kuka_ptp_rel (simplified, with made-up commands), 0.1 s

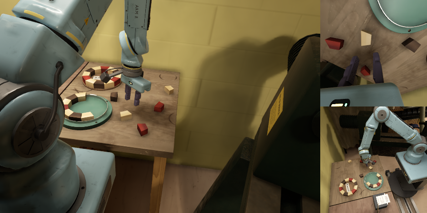R joints 20 48 14 114 -24 29 34, 499 -68 70, -9 7 -99, 60 80 0, 35. Torso joints 481. Camera -157 -213 513, 81 4 -58, 11 -99 8

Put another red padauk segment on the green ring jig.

PTP_REL {A1 2.22, A2 0.81, A3 0.60, A4 -2.23, A5 -1.89, A6 0.41, A7 -4.41}
